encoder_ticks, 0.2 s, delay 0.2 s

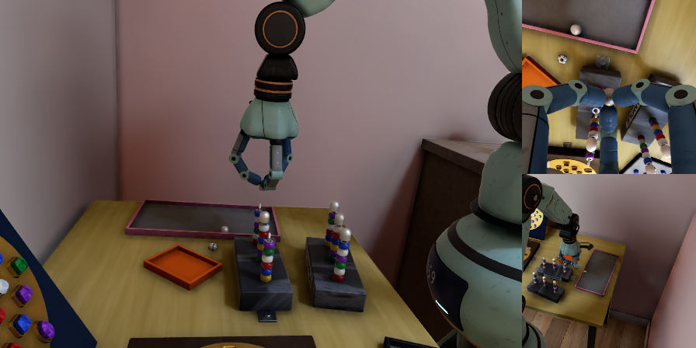R joints 0 13 123 -7 35 -167, 377 -20 942, 1 -7 -100, -99 14 -2, 9, tips 0 -12 133, 11 6 133, -11 6 133. Torso joints 271. Base. Camera 344 601 1150, 6 -95 -29, -99 -9 9
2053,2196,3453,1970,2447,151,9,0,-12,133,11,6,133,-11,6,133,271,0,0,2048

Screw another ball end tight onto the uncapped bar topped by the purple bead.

1909,2167,3462,1989,2473,144,0,0,-11,132,9,5,131,-9,5,131,271,0,0,2048
